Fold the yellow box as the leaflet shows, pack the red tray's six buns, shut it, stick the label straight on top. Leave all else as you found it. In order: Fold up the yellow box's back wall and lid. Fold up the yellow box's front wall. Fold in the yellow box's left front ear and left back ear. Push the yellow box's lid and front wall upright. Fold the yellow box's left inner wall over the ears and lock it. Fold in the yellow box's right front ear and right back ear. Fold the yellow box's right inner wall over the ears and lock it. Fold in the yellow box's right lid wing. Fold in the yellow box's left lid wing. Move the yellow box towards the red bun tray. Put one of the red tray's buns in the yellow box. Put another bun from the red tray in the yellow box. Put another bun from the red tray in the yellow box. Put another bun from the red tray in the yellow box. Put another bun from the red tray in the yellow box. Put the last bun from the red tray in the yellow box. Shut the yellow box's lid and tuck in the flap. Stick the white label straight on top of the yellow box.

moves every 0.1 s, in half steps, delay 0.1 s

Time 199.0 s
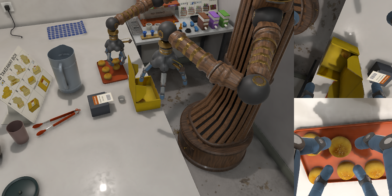C544 R445753609500600500447500415067t500457679i543500679m500543679r457500679e520674682 L520698487498600506490505401196t500609679i610500679m500390679r390500679e595645412

hold
hold
hold
R498522508t500501500i499500500m500499500r501500500
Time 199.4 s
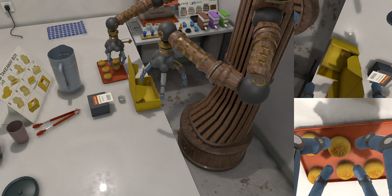C544 R445753609500600500447500415067t500457679i543500679m500543679r457500679e520674682 L520698487498600506490505401196t500609679i610500679m500390679r390500679e595646412

R495544515500498500500t500503500i498500500m500498500r502500500
R497548512t500503499i495500499m500495499r504500499
R500538504t500502500i498500500m500498500r502500500
R504530500
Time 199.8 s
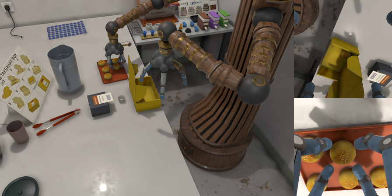C544 R444762611500600500448500415062t500459679i540500679m500540679r459500679e521677680 L520698487498600506490505401196t500609679i610500679m500390679r390500679e595646412

R503522499
R502512501
R502504501
hold
